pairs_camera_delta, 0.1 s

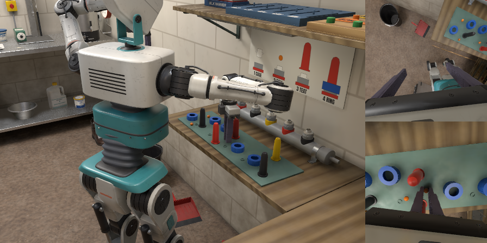R 196 74 1495, 1 91 42, 22 40 -89, 15. L -214 -295 1589, 1 91 42, 85 21 -49, 128. Base. Camera 718, -1 -91 -42

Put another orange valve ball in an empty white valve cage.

R: position x=+1 y=-10 z=-5 grip=-3 | base forward=+0 left=+0 turn_left=+0.0
